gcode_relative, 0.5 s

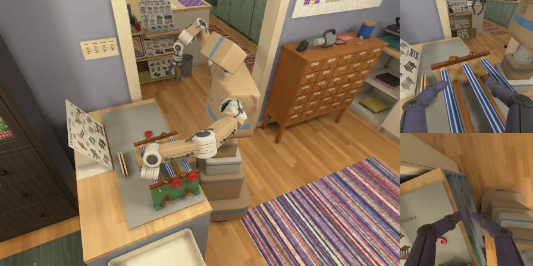R 312 -350 245, 17 0 -99, -98 4 -17, 13, tips 0 -15 146, 0 14 147. L 418 352 259, -1 -88 -48, -100 1 1, 66, tips 0 42 146, 0 -41 146. Base. Camera 308 1138 1116, -9 -72 -69, -99 10 3

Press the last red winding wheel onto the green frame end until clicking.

T1 G91 G1 X-0.1 Y-0.6 Z-0.2 A0.0 B0.0 C0.0 S12.6
T2 G91 G1 X-0.3 Y-0.5 Z0.0 A0.0 B0.0 C0.0 S65.5
M100 (base) -9.7 -16.2 -6.4
